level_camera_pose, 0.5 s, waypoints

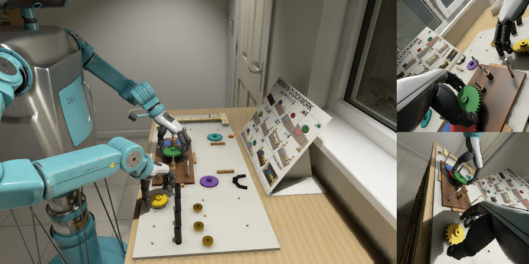R -123 517 619, 0 100 0, 59 0 81, 67, tips 15 6 125, 24 88 126, 6 88 125. L -96 493 837, 0 100 0, -96 0 28, 63, tips 16 -7 124, 24 -86 125, 6 -85 125. Base. Camera 564, 0 45 89, 100 1 0
R469629405500600500559500581067t500500500i500500500m500500500 L476623459500600500404500528063t500500500i500500500m500500500 B500500500

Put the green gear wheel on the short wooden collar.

R469632405500600500559500581067 L476627459500600500404500528048t501476497i499512499m500511498
